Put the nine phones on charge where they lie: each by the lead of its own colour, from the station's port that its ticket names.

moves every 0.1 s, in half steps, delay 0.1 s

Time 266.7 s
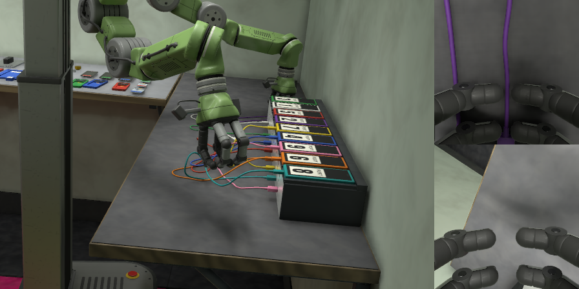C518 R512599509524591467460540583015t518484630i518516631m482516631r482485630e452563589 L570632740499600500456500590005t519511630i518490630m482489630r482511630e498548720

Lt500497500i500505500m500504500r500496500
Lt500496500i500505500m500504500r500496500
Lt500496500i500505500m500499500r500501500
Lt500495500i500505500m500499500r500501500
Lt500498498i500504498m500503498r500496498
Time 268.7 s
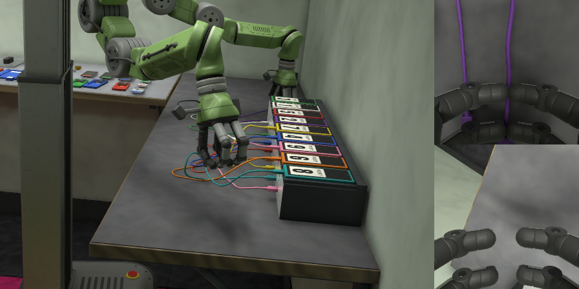C518 R512599509524591467460540583015t518484630i518516631m482516631r482485630e452563589 L569625740500600500456500590000t519508631i518494631m482492631r482508631e496549720

Li500513492m500512493r500488493
L498498502t500491494i500514491m500513492r500487492
L491484509r500486491
L480468520t500490493i500515490m500514491
L464460540500504498500i500516489m500515490r500485490
L449458557502506498500t500489493m500516490r500484490
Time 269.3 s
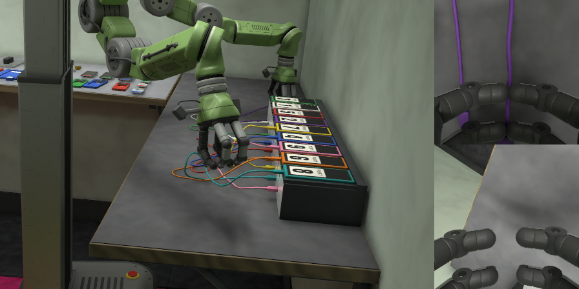C518 R512599509524591467460540583015t518484630i518516631m482516631r482485630e452563589 L568622742500600500456500590000t519508631i518494631m482492631r482508631e494550720

L440462568502506498500t500489492i500517488m500516489r500483489
L435468575502506498500t500488491i500518487m500517488r500483488
L433468577502508498500m500518487r500482487
L433464577500508498500t500487491i500519486m500519487r500481487
L435460577500506498500i500520485m500519486r500481486
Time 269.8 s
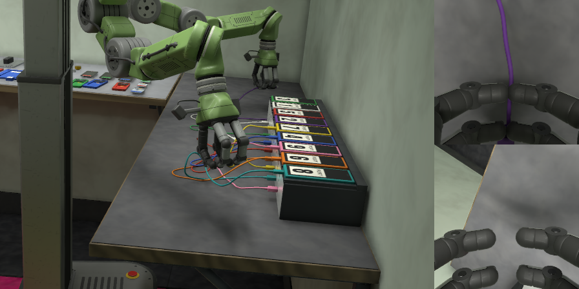C518 R512599509524591467460540583015t518484630i518516631m482516631r482485630e452563589 L552611760503600501462500592000t519507631i518494631m482492631r482507631e481554726

L435460577502506498500t500486490i500521485m500520486r500480486
L433458577502508498500i500522484m500521485r500479485
L433458575502508498500t500485489i500522483m500521484r500479484
L435460575502506498500m500522484r500478484
L435460575502506498500t500484488i500523482m500523483r500477483
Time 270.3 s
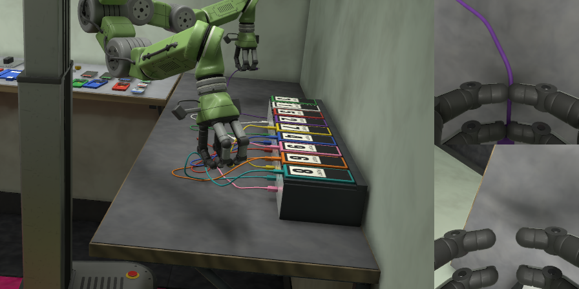C518 R512599509524591467460540583015t518484630i518516631m482516631r482485630e452563589 L535599781507600502468500595000t519507631i518494631m482492631r482507631e471552733

L435458575502506498500i500524481m500523482r500477482
L435458575502506498500t499484487i500525480m500524481r500476481
L435460575502506498500t499483487r500475481
L435460575502506498500t500483486i500526479m500525480r500475480
L435458575502508496500t500482486i500526478m500526479r500474479
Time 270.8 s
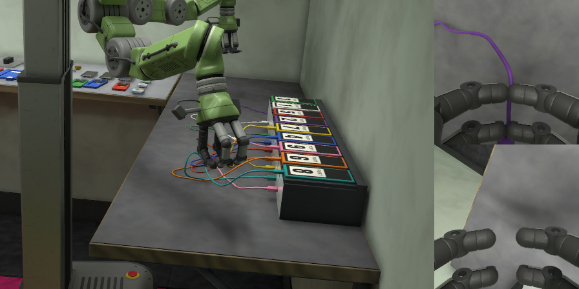C518 R512599509524591467460540583015t518484630i518516631m482516631r482485630e452563589 L518588802510599503474500596000t518507631i518494631m482492631r482507631e464546743

L434460569502508496500
L442468548502506498500t500481485i500527477m500527478r500473478
L453480517500506500500i500528476m500528477r500473477
L469498471500506502500t500481484i500528475r500472476
L481516430500504504500t500480484i500529475m500529476r500471476
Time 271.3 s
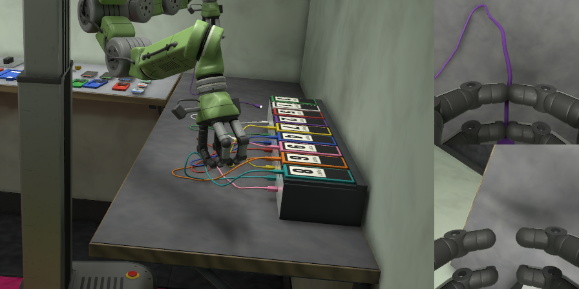C518 R512599510524591467460540582015t518484630i518516631m482516631r482485630e452563589 L502579816513599502480500598000t518507631i518494631m482493631r482507631e458539750

Re502500500 L491524404500504504500t500480483i500529473m500529475r500471475e479526426
L496528394500504504500i500530472m500530474r500470474e476526422
L495530392498504504500t500479482e474526422
L496532394498506504500e473530426
Re500492500 L498532396498506504500e473534430
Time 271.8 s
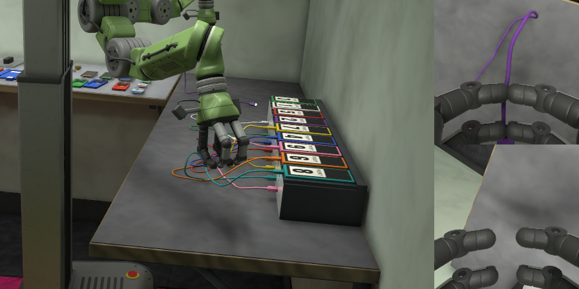C518 R512599509524591467460540583015t518484630i518516631m482516631r482485630e452563589 L499584793510599503484499599000t518507631i518494631m482493631r482507631e451547731

L502534395496504504500
L508532397496504504500
L516534396498506504500
L526534399498506504500
L533536402
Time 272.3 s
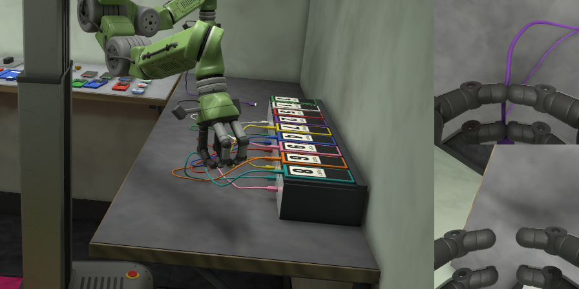C518 R512599509524591467460540583015t518484630i518516631m482516631r482485630e452562589 L500592765507600502489498599000t518507631i518494631m482493631r482507631e443556714

L539534404498504502500e495514474
L543532405498506504500e500508480
L541530406e503506486
Re500498498 L537530404498504502500e507512487
L530528401496506502500
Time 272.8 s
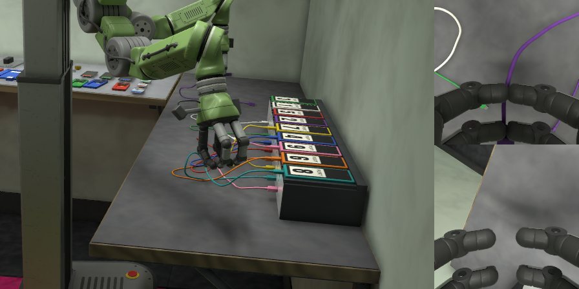C518 R512599509524591467460540583015t518484630i518516631m482516631r482485630e452563589 L511600738503600502493498600000t518507631i518494631m482493631r482507631e442560707

L524526401496506502500
L510526401498504502500
L496526400498504502500
L478526404498506502500
L469528405498506502500
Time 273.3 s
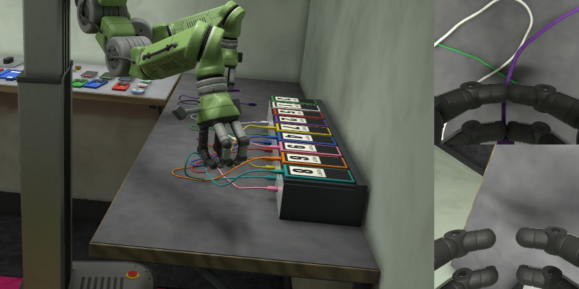C518 R512599509524591467460540583015t518484630i518516631m482516631r482485630e452562589 L516607711500600502498498600000t518507631i518494631m482493631r482507631e442565703

L477532408498504502500
L495534412498504504500
L526536419498504504500
L553536428498504502500
L568536439498504502500
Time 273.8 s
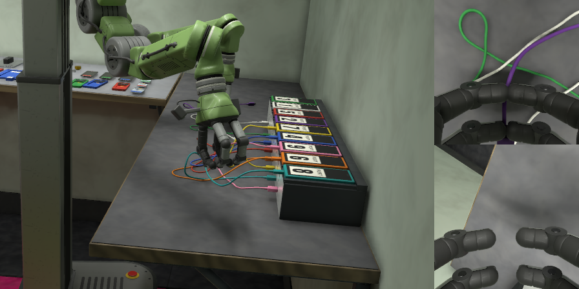C518 R512599509524591467460540583015t518484630i518516631m482516631r482485630e452562589 L514616686496600502503498600000t518507631i518494631m482493631r482507631e442569699

L571534449498504502500
L563530462
L550526473e549490483
L535518485
L523510494
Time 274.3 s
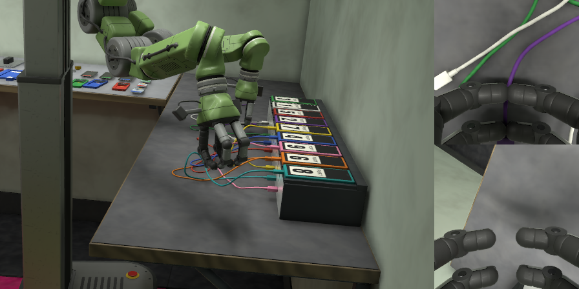C518 R512599509524591467460540583015t518484630i518516631m482516631r482485630e452562589 L531625673494600502505498600000t518507631i518494631m482493631r482507631e460569693

L512506501
hold
hold
L500500502
hold
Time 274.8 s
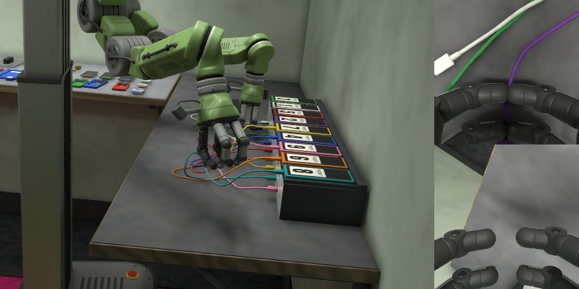C518 R512599509524591467460540583015t518484630i518516631m482516631r482485630e452562590 L534626672495600502505499600000t518507631i518494631m482493631r482507631e463569692

hold
hold
hold
hold
hold
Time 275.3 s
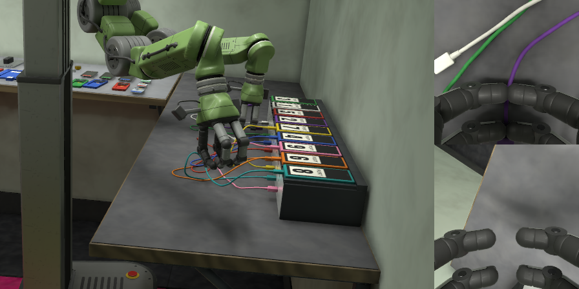C518 R512599509524591467460540583015t518484630i518516631m482516631r482485630e452562589 L534626672495600502505499600000t518507631i518494631m482493631r482507631e463569692

hold
hold
hold
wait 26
L504502502498502504500
L510502503499504508500
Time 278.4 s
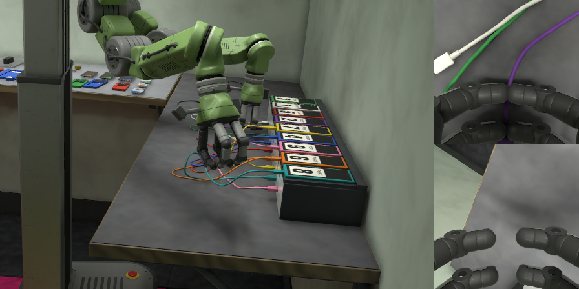C518 R512599509524591467460540583015t518484630i518516631m482516631r482485630e452562589 L534626672494600502505499600000t518507631i518494631m482493631r482507631e463569692

L512500503499502506500
L510500501
L508502501
L506502501
L508500501
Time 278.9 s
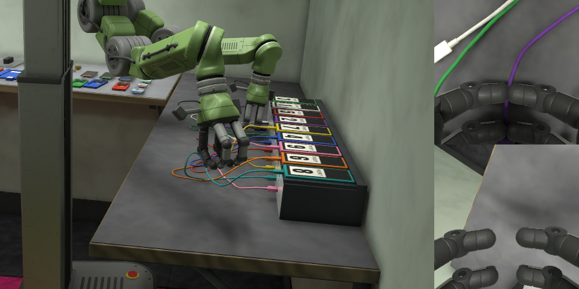C518 R512599509524591467460540583015t518484630i518516631m482516631r482485630e452562589 L538626672491600501507500600000t518507631i518494631m482493631r482507631e469567691

L510500501
L516500500
L522500500
L524500500
L520500500
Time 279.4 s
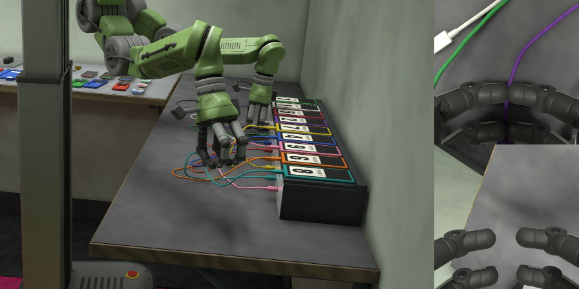C518 R512599509524591467460540583015t518484630i518516631m482516631r482485630e452562589 L540626672490600501506500600000t518507631i518494631m482493631r482508631e471566691

hold
L514498503
L506498501
L498500502
L496500502
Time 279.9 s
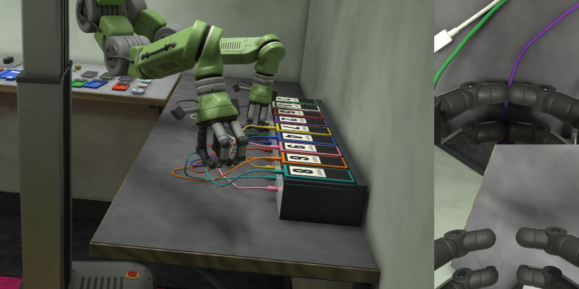C518 R512599509524591467460540583015t518484630i518516631m482516631r482485630e452562589 L540626672491600501506500600000t518507631i518494631m482493631r482507631e471566691

hold
hold
hold
hold
Lt500481484i500529475m500528476r500472476
Lt500491491i500516486m500516487r500483487
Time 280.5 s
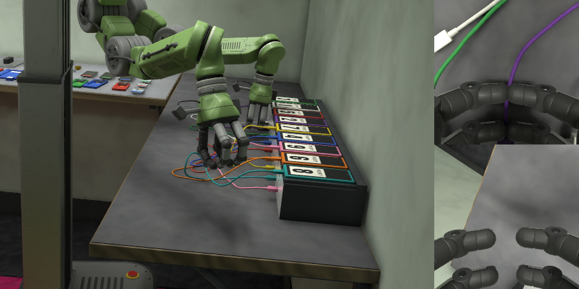C518 R512599509524591467460540583015t518484630i518516631m482516631r482485630e452562589 L540626672491600501507500600000t518507631i518494631m482493631r482507631e471566691

Lt500506498i500496497m500497497r500503497
Lt500514500i500485500m500487500r500513500
Lt500515500i500483500m500485500r500516500
Lt500510502i500486502m500487502
Li500494501m500495501r500505501
Lt500499500i500499500
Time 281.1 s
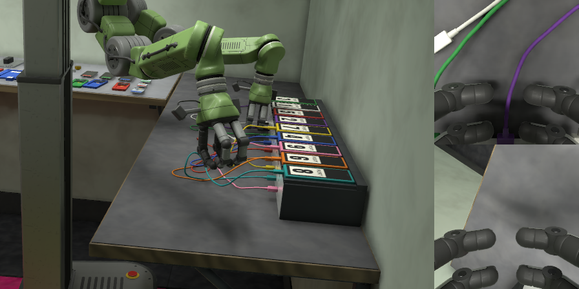C518 R512599509524591467460540583015t518484630i518516631m482516631r482485630e452562590 L540626672491600501507500600026t518522630i518480630m482480630r482521630e471566691

hold
hold
L498500500
L498494500
L492484501
L482468502500500498500
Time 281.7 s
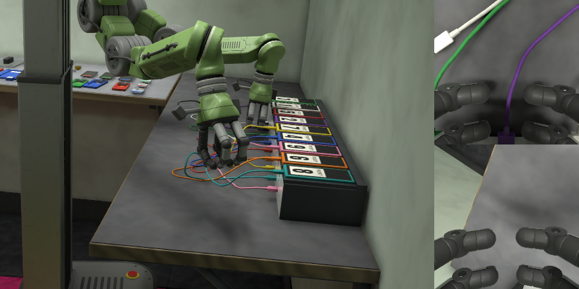C518 R512599509524591467460540583015t518484630i518516631m482516631r482485630e452562590 L539624672491600501507500600026t518521630i518479630m482479631r482521631e471566691

L470452499500500496500
L453442497499500490500
L449436495499502488500
L459428494499506490500
L473432493499514494500
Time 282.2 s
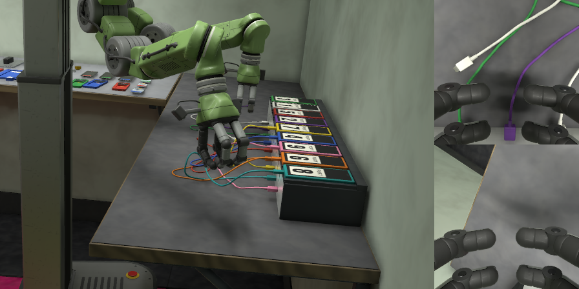C518 R512599509524591467460540583015t518484630i518516631m482516631r482485630e452562589 L530609670499600500508500600026t518521630i518479630m482479631r482521631e460565693

L483450492500528498500
L487472491500542502500
L485490489500554502500
L483498488500562500500
L481502488500562500500
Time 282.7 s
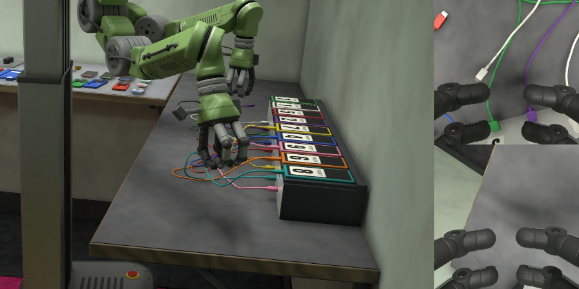C518 R512599509524591467460540583015t518484630i518516631m482516631r482485630e452562589 L525599667500600500543500590026t518521630i518479630m482479631r482521631e456559693

L481502486500560500500
L483508488500558500500
L485518489500552500500
L489538493500538500500
L494560497500522500500
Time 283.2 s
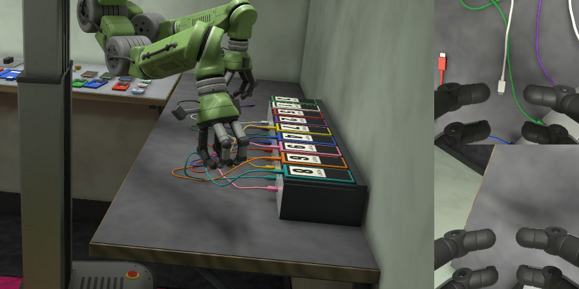C518 R512599509524591467460540583015t518484630i518516631m482516631r482485630e452562589 L521602664500600500583500556026t518521630i518479630m482479631r482521631e452558693

L496578498e492526503
L498580500
L498570502
L498548502
L498524502
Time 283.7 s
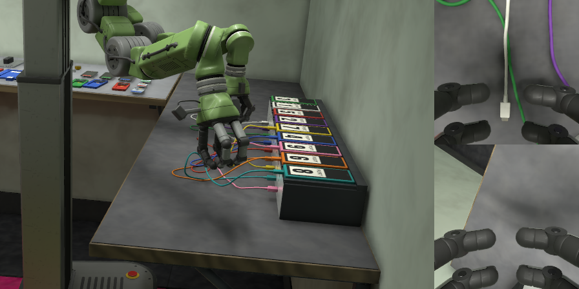C518 R512599509524591467460540583015t518484630i518516631m482516631r482485630e452562589 L521621663500600500586500550026t518521630i518479630m482479631r482521631e450565693

hold
hold
L498506496509500505500
L501510492517500510500
L505514485523502514500
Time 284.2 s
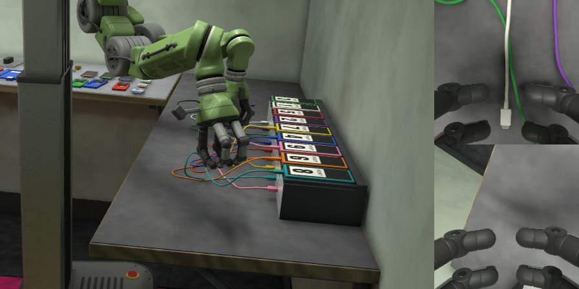C518 R512599509524591467460540583015t518484630i518516631m482516631r482485630e452562589 L521623663498600504586500550026t518521630i518479630m482479631r482521631e451566693

L504516483528502515500
L503516486525502514500
L499518490519502510500
L498520496509500505500
L498520500
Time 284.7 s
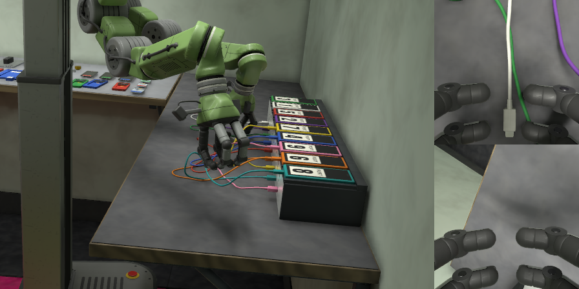C518 R512599509524591467460540583015t518484630i518516631m482516631r482485630e452562589 L522627660486596525587500549026t518521630i518479630m482479631r482521631e463561683

L498516502500500500500
L498510502
hold
hold
hold
Lt500497500i500502500m500503500r500497500
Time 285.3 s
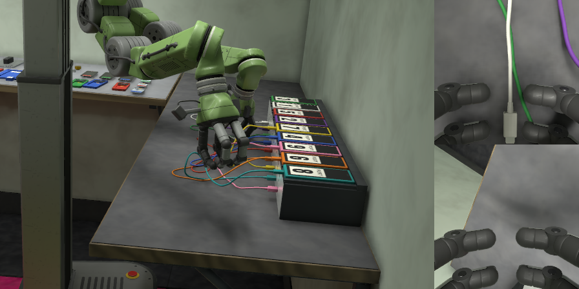C518 R512599509524591467460540583015t518484630i518516631m482516631r482485630e452562589 L522630660485596526587500549026t518521630i518479630m482479631r482521631e464562682

Lt500495500i500505500m500505500r500495500
Lm500505500r500495500
Lt500497500i500505500m500505500r500495500
Lt500498500i500505500m500505500r500495500
Lt500498500i500505500m500505500r500495500
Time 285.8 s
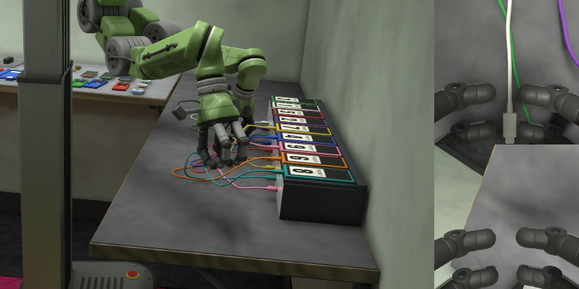C518 R512599509524591467460540583015t518484630i518516631m482516631r482485630e452562589 L522630660485596525587500549016t518516630i518484630m482484631r482516631e464562682

Lt500497500i500505500m500505500r500495500
Lt500497500i500505500m500505500r500495500
Lt500496500i500505500m500501499r500499499
Lt500496500i500505500m500500499r500500499
Lt500496500i500505500
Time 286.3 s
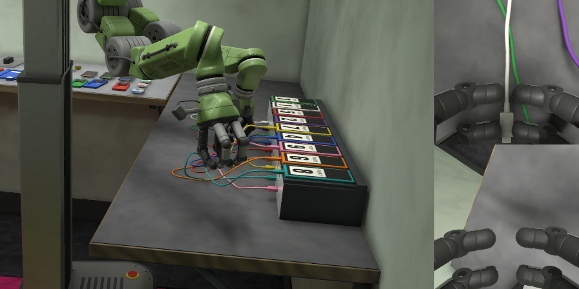C518 R512599509524591467460540583015t518484630i518516631m482516631r482485630e452562589 L522630660486596525587500549004t518511630i518491630m482488631r482513631e464562682

Lt500496500i500505500
L498502502t500496500i500505500
Lt500496500i500505500
Lt500495499i500505499
Lt500495499
Lt500494499i500505498
L498498498500502500500
L495492494500504500500t500498497i500505496m500502499r500498499
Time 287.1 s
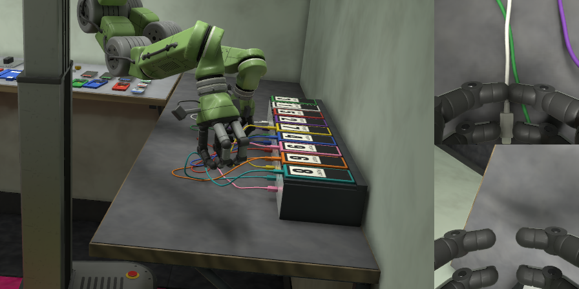C518 R512599509524591467460540583015t518484630i518516631m482516631r482485630e452562589 L522630660485596525587500549000t518506633i518495633m482488631r482513631e464562682

L493488489500508500500t500495495i500509494m500506497r500494497
L488488483500514500500t500494495i500511493m500507497r500493497
L486492475500520500500i500511493m500506497r500494497
L483498470500524500500t500493495i500512493m500504498r500495498
L485504469500524500500t500492495m500504498
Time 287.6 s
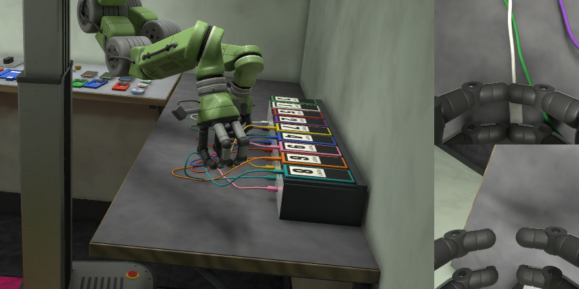C518 R512599509524591467460540583015t518484630i518516631m482516631r482485630e452562589 L520627656488596527592500540000t518506632i518495632m482494628r482508628e463561681

L487510473500520500500i500512493
L490512481498514498500i500509493
L493512489498510498500t500497498i500503497m500498502r500502502
L496508498500504500500
Lt500498498i500503497m500498501r500502501
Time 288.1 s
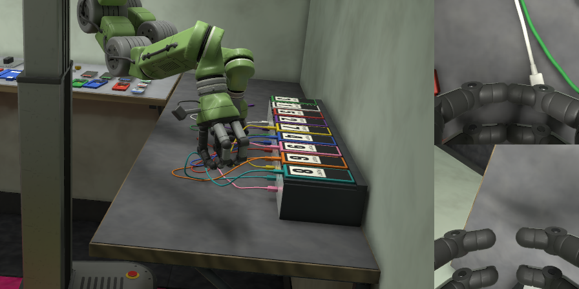C518 R512599509524591467460540583015t518484630i518516631m482516631r482485630e452562590 L517629649493596528597500524000t518506632i518495632m482494628r482507628e460562678

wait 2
Lt500499498i500503498
Lt500503499i500498498m500497500r500503500
Lt500512501i500489500m500491501r500508501
Lt500516501i500484500m500488501r500511501
Lm500489501r500510501
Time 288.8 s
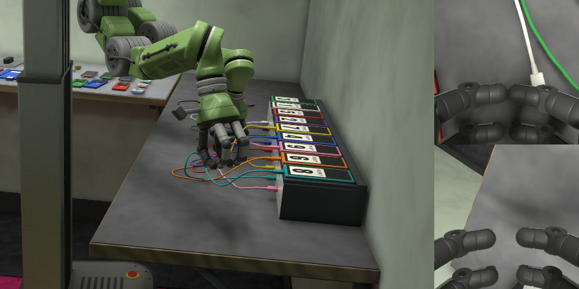C518 R512599509524591467460540583015t518484630i518516631m482516631r482485630e452562590 L517629649493596529597500524003t518510631i518491630m482490629r482511629e461562678

Lt500507499
Lt500501499
Li500499500r500501500
hold
L498500502498500500500
L498500502496500498500i500501500
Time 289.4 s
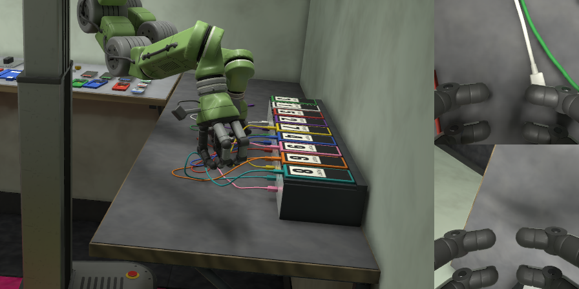C518 R512599509524591467460540583015t518484630i518516631m482516631r482485630e452562590 L517629649493596529597500524028t518522631i518478631m482479630r482521630e461562678

L497500506492500497500t500499500
L495498511486500497500
L495498515481500496500
L495498515481500496500
L495498515481500496500
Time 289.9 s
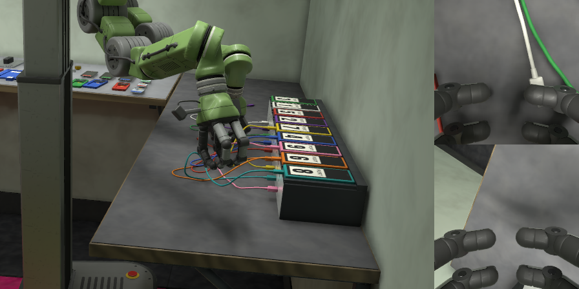C518 R512599509524591467460540583015t518484630i518516631m482516631r482485630e452562590 L517629651496598519597500524027t518521631i518479631m482479630r482521630e456564683

L495498513481500496500
L495500511483500496500
L497500508487500495500
L497500506
hold
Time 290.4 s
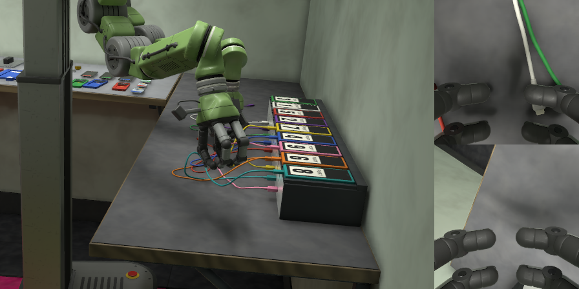C518 R512599509524591467460540583015t518484630i518516631m482516631r482485630e452562589 L516628653500600503597500523027t518521631i518479631m482479630r482521630e450567690

hold
hold
L503496506502496502500t500499500i500501500m500501500r500499500
L505490512506492501500t500495498i500509497m500508497r500492497
L510494515515486505500t500498500i500502500m500502500r500498500
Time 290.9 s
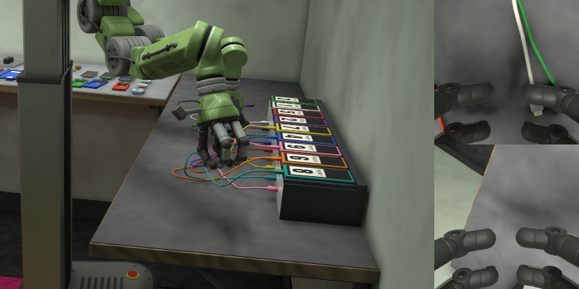C518 R512599509524591467460540583015t518484630i518516631m482516631r482485630e452562589 L517627654499600504597500525026t518521630i518479631m482479630r482521630e450567690

L510502515521480508500t500497499i500506498m500505498r500494498
L514502515523476508500t500490495i500515492m500515492r500485492
L513504513521476508500t501500500i500502500m500502500r500498500
L511506511519480508500t500495498i500508497m500509497r500491497
L507510509515486507500t500505503i500491505m500491505r500509505
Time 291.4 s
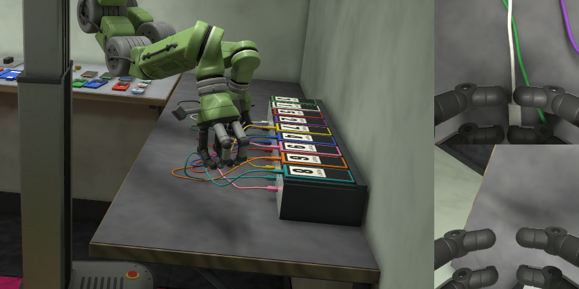C518 R512599509524591467460540583015t518484630i518516631m482516631r482485630e452562589 L520627658489597521590500544007t519514628i518491627m482490626r482510626e459563685

L503514506508492503500m500493504
L500516504t500504503
L496514500500502500500
L494508501498506500500
L490504499498512500500
